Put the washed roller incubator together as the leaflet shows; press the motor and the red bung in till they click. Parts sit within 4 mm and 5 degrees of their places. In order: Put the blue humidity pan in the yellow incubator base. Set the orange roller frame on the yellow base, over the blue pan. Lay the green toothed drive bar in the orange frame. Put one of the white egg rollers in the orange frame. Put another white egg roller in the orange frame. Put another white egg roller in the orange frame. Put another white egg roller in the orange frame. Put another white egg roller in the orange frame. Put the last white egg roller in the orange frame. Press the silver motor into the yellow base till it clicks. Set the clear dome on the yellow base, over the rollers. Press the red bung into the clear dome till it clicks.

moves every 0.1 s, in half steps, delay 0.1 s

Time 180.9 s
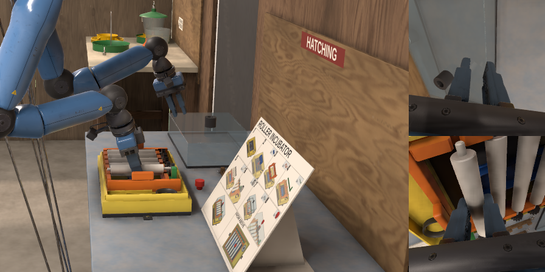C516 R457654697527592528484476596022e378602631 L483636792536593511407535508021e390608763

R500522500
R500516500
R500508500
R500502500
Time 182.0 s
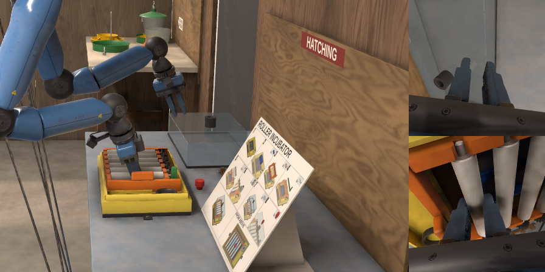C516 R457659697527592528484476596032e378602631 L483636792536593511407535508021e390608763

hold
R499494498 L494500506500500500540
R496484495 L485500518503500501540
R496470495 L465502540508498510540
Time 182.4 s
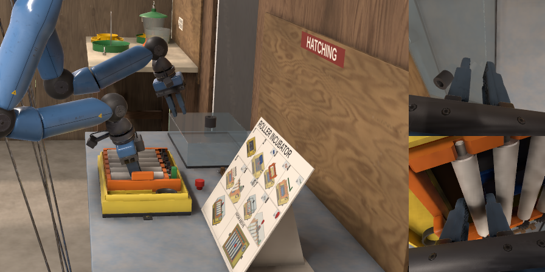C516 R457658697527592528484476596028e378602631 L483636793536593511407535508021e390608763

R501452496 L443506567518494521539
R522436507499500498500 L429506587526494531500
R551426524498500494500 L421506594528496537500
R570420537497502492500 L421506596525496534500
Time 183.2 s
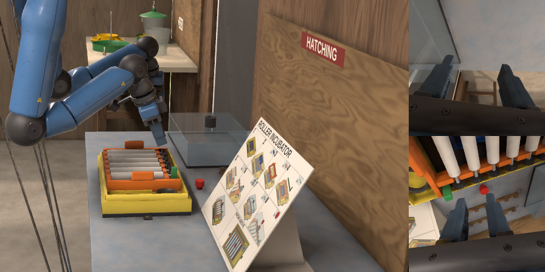C516 R476629707534590527483478596028e401611650 L455638826504593537400501509066e386609767

R539458520499500498500 L491500510
R523478511499500498500
hold
R500498500
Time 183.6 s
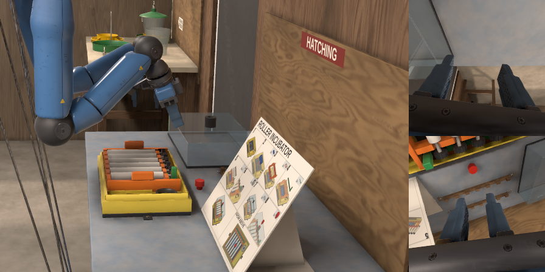C516 R484621710536590526483478596028e409612656 L453638828503593537400500509066e386609767

hold
hold
B499500498
B499500492
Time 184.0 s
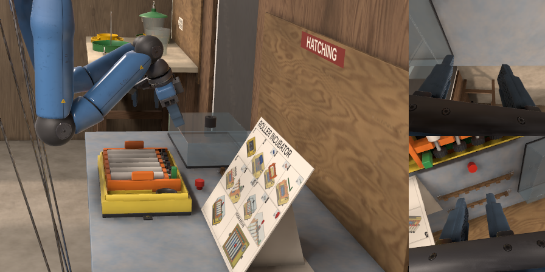C516 R484621710536589526483478596028e409612656 L453638828503593537400500509066e386609767

B499502482
B499504473
B498505464
B498506456
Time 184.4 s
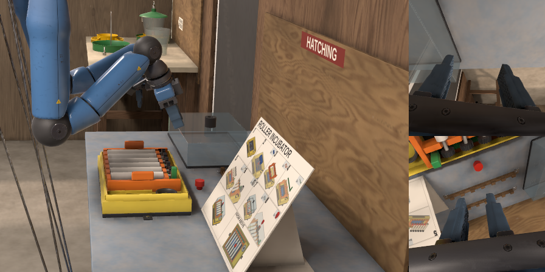C516 R484621705537589525488478597028e406612654 L458638824505593537401500514066e388609767

B498507449
B498508442
B497508436
B497509431
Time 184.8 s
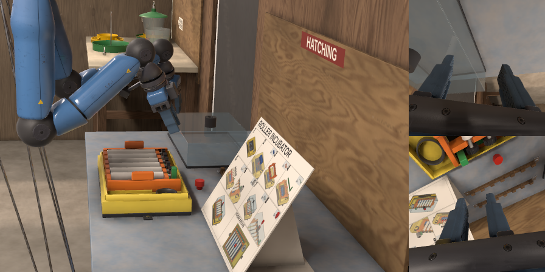C516 R481621688541589518505478598028e393612651 L477638809512593535405500531066e399609765

B497510427
B497511423
B496511421
B496511420
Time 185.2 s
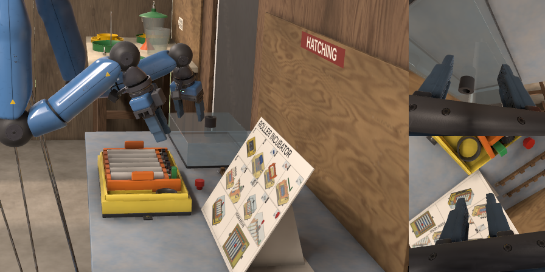C516 R474621669544589509524478595028e383612650 L494638789518593532413500549066e408609761

B497510420
B497510421
B497510424
B497510427
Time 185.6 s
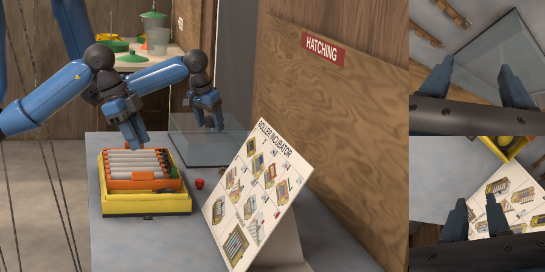C516 R458621646545589497549478584028e364612654 L511638756526593526430500571066e422609752

B497509431
B497509436
B497508442
B498507449
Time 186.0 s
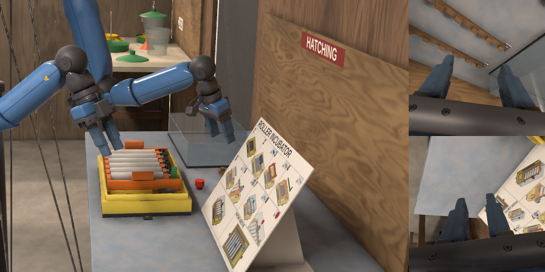C516 R445621633543589489564478574028e355612657 L517638732531593521444500583066e428609745

B498506457
B498505465
B499503473
B499502483
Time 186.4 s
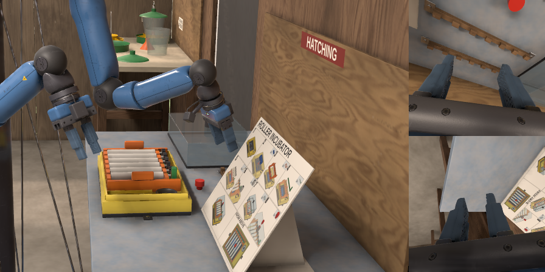C516 R433621625541589482574478563028e347612663 L518638712533593516457500590066e432609738

B499501492
hold
hold
L506498517
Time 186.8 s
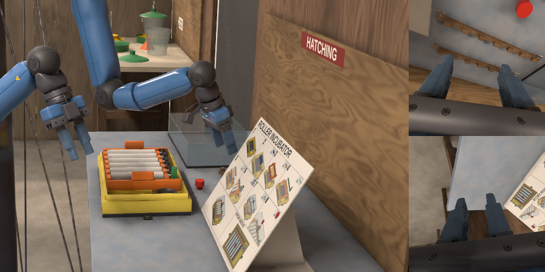C516 R431621624541589481576478562028e346612663 L518638709534593515459500591066e432609738

L513494538
L524494568
L532494597
L538494614
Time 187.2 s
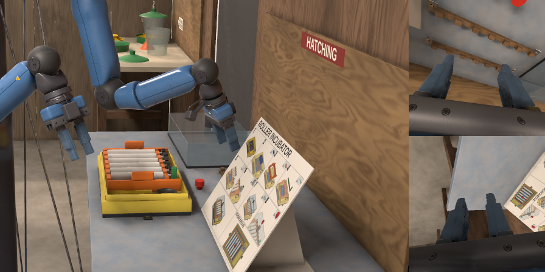C516 R431621624541589481576478562028e346612663 L521637717534593515459500591066e433609740

L540496618
L541496617502498499500
L541496617
L540498618
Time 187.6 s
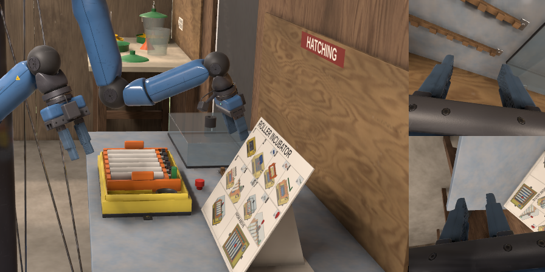C516 R431621624541589481576478562028e346612663 L531637746534593515459500591066e437609747

L540498618
L540500619
L542500619
L541504617500498500500
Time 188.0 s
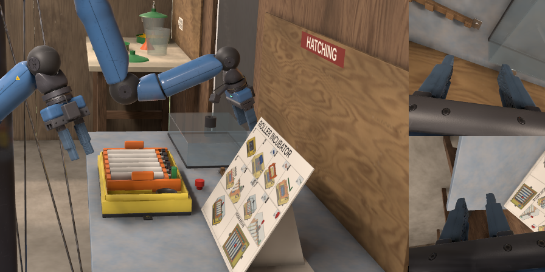C516 R431621624541589481576478562028e346612663 L540637772534593515459500591066e445606755

L541508617
L541516615502498499500
L538528607
L529556577
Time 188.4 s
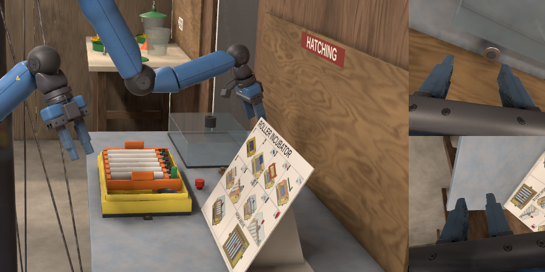C516 R431621624541589481576478562028e346612663 L549640798533593516457500591066e456600765

L520580544
L512572517
L510548503
L506524498
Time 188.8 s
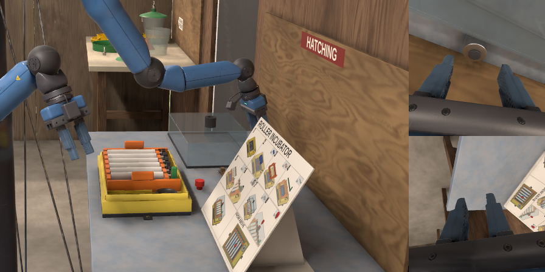C516 R431621624541589481576478562028e346612663 L553654807533593516457500590066e459597768

hold
hold
hold
L502506499
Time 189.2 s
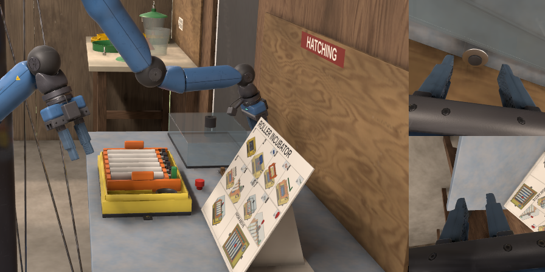C516 R431621624541589481576478562028e346612663 L553656807534593516457500590066e459597768

L504514501
L509526501499500498500
L513534502
L514538504
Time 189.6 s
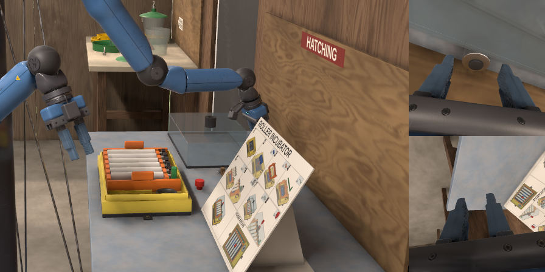C516 R431621624541589481576478562028e346612663 L555662807534593516457500590066e461595769

L513534506
L508526506
L506514504500500500460
L503506501500500500460
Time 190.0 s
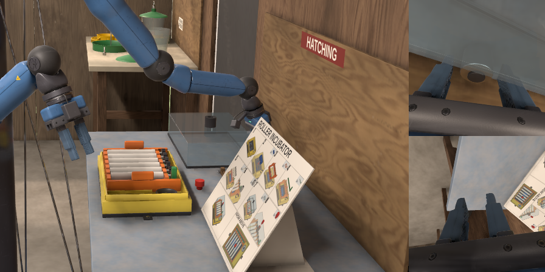C516 R431621624541589481576478562028e346612663 L557667808534593516457500590066e465592770

L500500500500500500460
L499500498500500500460
L500500500500500500460
L500500500500500500490
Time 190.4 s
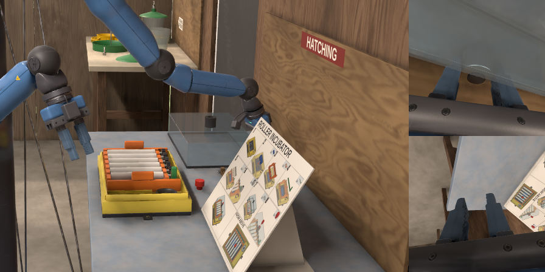C516 R431621624541589481576478562028e346612663 L558668809534593516457500590044e466591771

L500498500500500500490
L500490500500500500490
L500478500
L500458500500502500500
L499436496500506500500
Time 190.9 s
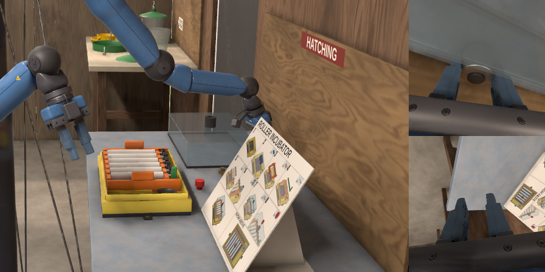C516 R431621624541589481576479562028e346612663 L558666809534593516457500590044e465592770

L495410491500512500500
L490392482500518500500
L478394461500522500500
L465410438500526500500
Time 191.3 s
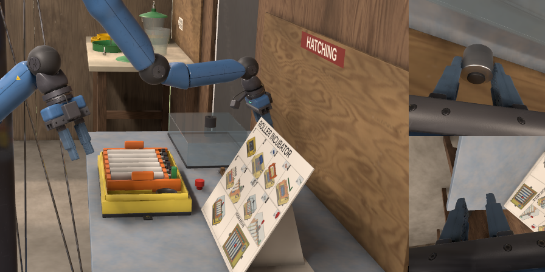C516 R431621624541589481576478562028e346612663 L556644805536593512467500595044e460596768

L448448414500528500500
L440482396498530501500
L435498387499534503500
L435500387500536500500
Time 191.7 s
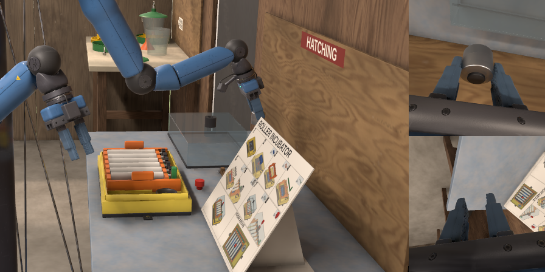C516 R431621624541589481576479562028e346612663 L546635789538592505485500599044e451603762

L433502388500536500500
L433502388498538501500
L432502386498540501500
L433502388500540500500
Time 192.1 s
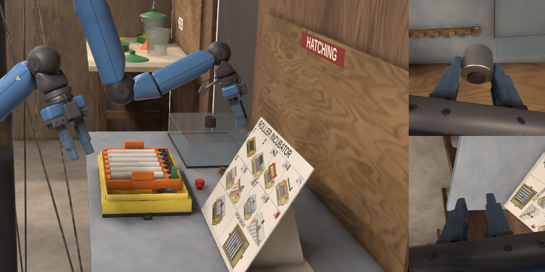C516 R431621624541589481576479562028e346612663 L532635764538593495513500599044e436609754

L433500388500538500500
L432500386498540501500
L432502386499540503500
L432502386499540503500
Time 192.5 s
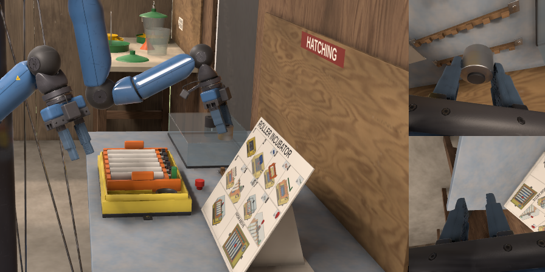C516 R431621624541589481576478562028e346612663 L517635740535592485541500591044e423612749

L431500389498538501500
L431500389498536501500
L430500387500536500500
L431502389500536500500
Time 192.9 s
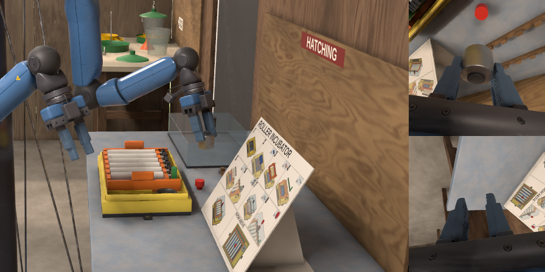C516 R431621624541589481576478562028e346612663 L502635716528593476565500576044e415612749

L431500389498532501500
L431504389498530501500
L433518394498528501500
L441536404498526501500
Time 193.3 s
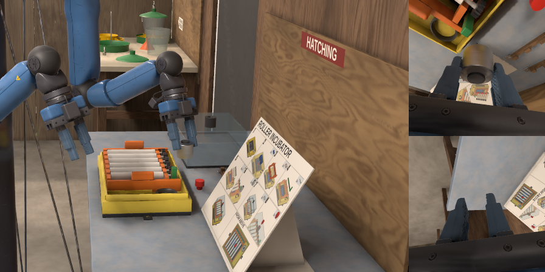C516 R431621624541589481576478562028e346612663 L485635688521593469583499556044e413612749

L461560437498520501500
L482578474498516501500
L494566494
L498542501500504500500
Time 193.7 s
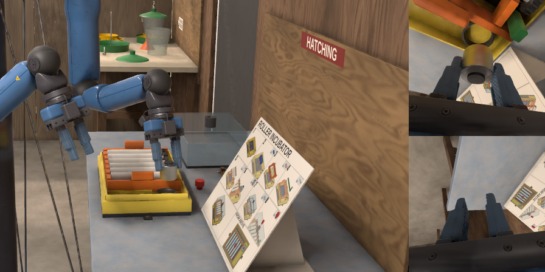C516 R431621624541589481576478562028e346612663 L479647677517593466590500544044e412612750

L500520500
hold
hold
hold
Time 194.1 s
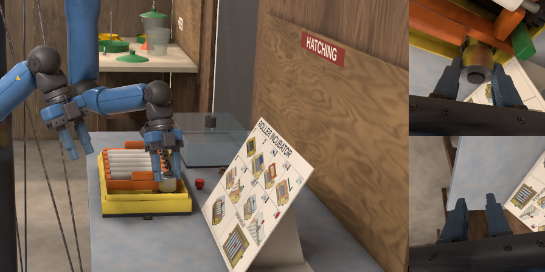C516 R431621624541589481576478562028e346612663 L479653677516593466590500543044e411612751

L497500503
L496502506
L495508504501500502500
L498512501
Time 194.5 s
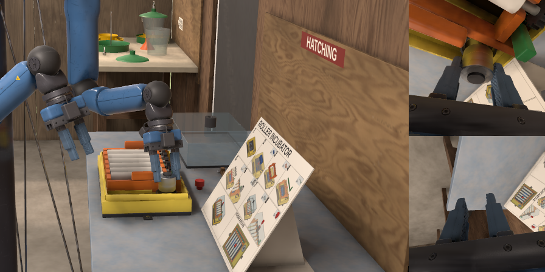C516 R431621624541589481576478562028e346612663 L478653678516593466590500543044e410612751

L500516500
L500516500
L498516501
L499516503
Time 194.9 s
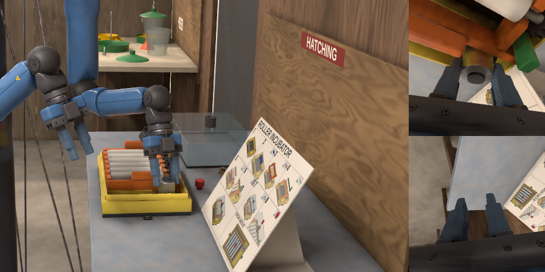C516 R431621624541589481576478562028e346612663 L478656678515593466590501543044e410612751

L499516503
L497524503
L497530503
L497536503
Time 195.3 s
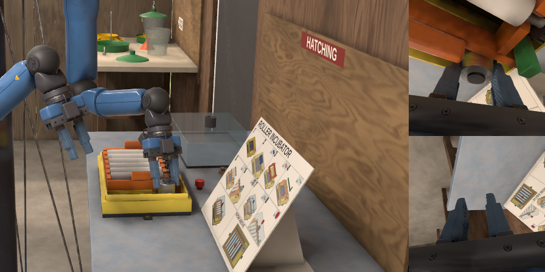C516 R430620625541589481576478562028e346612663 L478657678517592465590500543044e409612752

L497538503
L495534504
L497528503
L497518503
